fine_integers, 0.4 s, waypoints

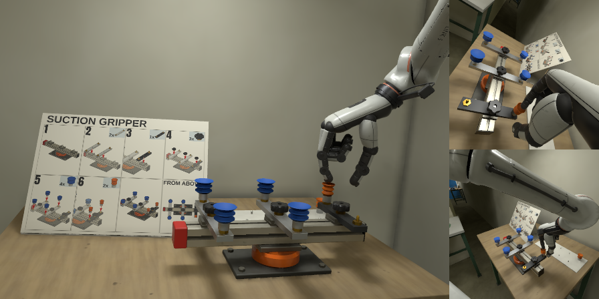R 501 -253 176, 2 2 -100, 70 71 3, 20, tips 21 37 176, 22 94 177, 9 62 105, -14 56 93, -30 56 85. Base. Camera -34 497 363, 78 -60 -16, -60 -80 6
50092,-25258,17580,11876,28979,443,1972,2129,3693,17622,2182,9420,17726,877,6170,10540,-1377,5649,9315,-2998,5554,8482,0,0,0

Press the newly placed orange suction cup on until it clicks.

49926,-25495,17990,11894,29103,48,2593,2130,3394,17622,2078,10103,17817,836,6224,10569,-1368,5683,9267,-2959,5553,8483,13,9,0
